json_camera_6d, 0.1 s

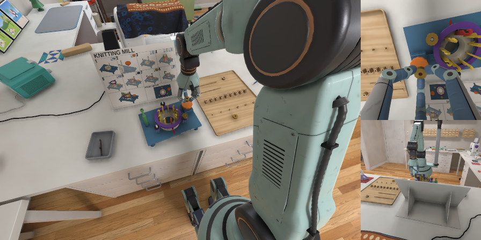R 31 -103 651, 1 56 83, -96 -24 17, 21, tips 0 -18 146, 15 9 147, -17 10 146. Camera 642, 0 -55 -83
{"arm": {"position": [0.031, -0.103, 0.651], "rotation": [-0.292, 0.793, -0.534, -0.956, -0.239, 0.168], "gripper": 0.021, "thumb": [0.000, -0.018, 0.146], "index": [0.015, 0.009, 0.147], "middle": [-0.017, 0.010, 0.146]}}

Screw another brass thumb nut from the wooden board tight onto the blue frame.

{"arm": {"position": [-0.020, -0.114, 0.646], "rotation": [-0.094, 0.825, -0.557, -0.996, -0.080, 0.051], "gripper": 0.006, "thumb": [0.000, -0.008, 0.142], "index": [0.002, 0.000, 0.139], "middle": [-0.004, 0.003, 0.139]}}
